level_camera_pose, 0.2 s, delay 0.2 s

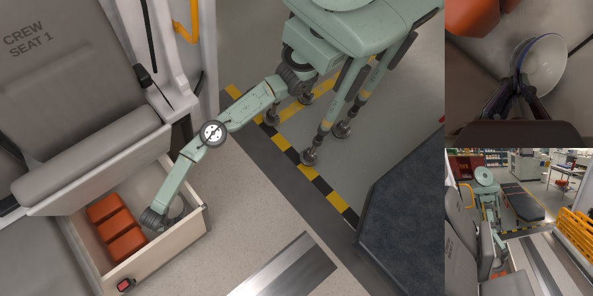R -258 1333 315, -1 98 20, 4 -20 98, 5. Camera 1524, -1 90 44, 100 1 0
R436833329499598520504480598005

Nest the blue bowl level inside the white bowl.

R436840328498599517506483598000
